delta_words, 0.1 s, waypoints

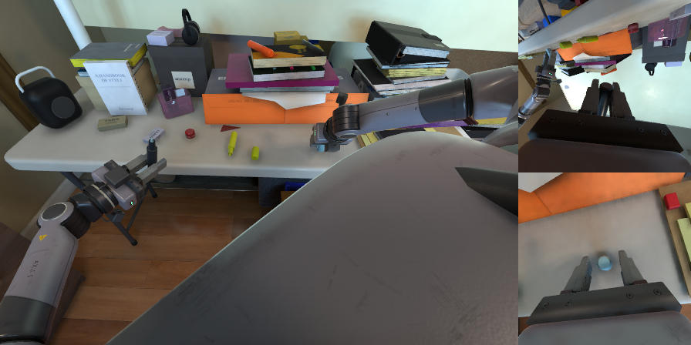R 196 458 552, 1 79 62, 100 0 -2, 50. L -247 385 396, 54 5 84, -77 -38 52, 22. Camera 489, 0 73 68, 100 0 0

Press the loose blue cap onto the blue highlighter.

R away 1 tipaway 0 L near 1 tipleft 1 close 22
